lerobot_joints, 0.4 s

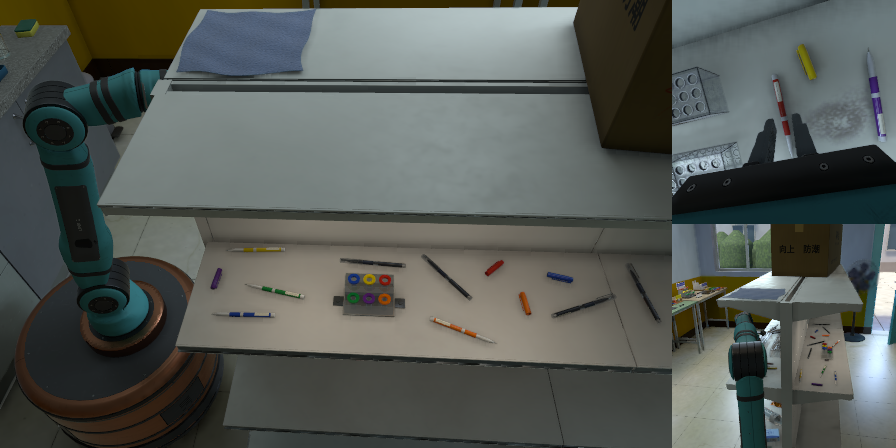R joints -8 7 91 -19 89 -68, 703 19 41, -8 -33 -94, -98 21 0, 24. Base. Camera 675 -965 923, 6 67 -74, 99 -13 -4
{"j1.pos": -8.1, "j2.pos": 6.6, "j3.pos": 91.4, "j4.pos": -18.7, "j5.pos": 89.3, "j6.pos": -68.1, "grip.pos": 21, "forward.pos": 0.0, "left.pos": 0.0, "turn_left.pos": 0.0}

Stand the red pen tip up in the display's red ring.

{"j1.pos": -8.1, "j2.pos": 6.8, "j3.pos": 93.6, "j4.pos": -18.7, "j5.pos": 87.1, "j6.pos": -67.6, "grip.pos": 21, "forward.pos": 0.0, "left.pos": 0.0, "turn_left.pos": 0.0}
